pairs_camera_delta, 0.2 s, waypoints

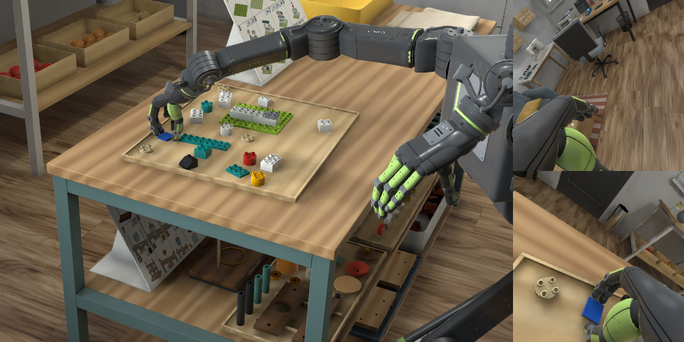R -221 -94 1978, -5 87 49, -81 -32 50, 36, tips 15 22 124, 24 73 125, 6 73 125, -10 40 66, -21 39 59. L 240 45 1215, -4 87 49, 98 -6 19, 96, tips 15 12 123, 21 -106 124, 4 -106 125, -13 -107 122, -28 -104 102. Base. Camera 912, 4 -87 -49

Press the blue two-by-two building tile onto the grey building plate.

R: position x=+1 y=+1 z=-1 grip=+1 thumb thumb_x=+0 thumb_y=-1 thumb_z=+0 index index_x=+0 index_y=+0 index_z=+0 middle middle_x=+0 middle_y=+0 middle_z=+0 ring ring_x=+0 ring_y=+0 ring_z=-1 little little_x=+1 little_y=+0 little_z=-1 | L: rotation rx=+0.0 ry=+0.0 rz=+0.1 | base forward=+0 left=+0 turn_left=+0.0
